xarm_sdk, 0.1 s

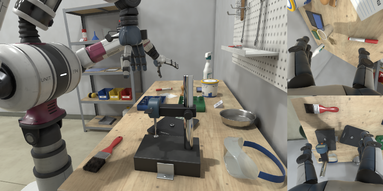R 460 21 298, 0 0 -100, 0 100 0, 126, tips 0 -75 145, 23 74 147, 0 74 147, -23 74 147. L 484 782 172, 51 39 -76, -85 10 -52, 126, tips 0 76 145, 23 -74 147, 0 -74 147, -23 -74 147. Camera 663 -597 387, -26 93 -27, 97 25 -7
right.set_servo_cartesian([459.9, 21.0, 297.9, 180.0, 0.1, 180.0])
right.set_gripper_position(850)
right.move_thumb(0.0, -75.3, 145.1)
right.move_index(23.0, 73.6, 146.7)
right.move_middle(0.0, 73.6, 146.7)
right.move_ring(-23.0, 73.6, 146.7)
left.set_servo_cartesian([484.3, 782.4, 172.2, -145.9, 22.7, -82.1])
left.set_gripper_position(850)
left.move_thumb(0.0, 75.7, 144.9)
left.move_index(23.0, -74.0, 146.6)
left.move_middle(0.0, -74.0, 146.6)
left.move_ring(-23.0, -74.0, 146.6)

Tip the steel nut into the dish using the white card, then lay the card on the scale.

right.set_servo_cartesian([459.8, 20.8, 297.3, 180.0, 0.0, 180.0])
left.set_servo_cartesian([499.2, 770.4, 143.3, -158.5, 20.9, -102.5])
left.move_index(23.0, -74.1, 146.5)
left.move_middle(0.0, -74.1, 146.5)
left.move_ring(-23.0, -74.1, 146.5)
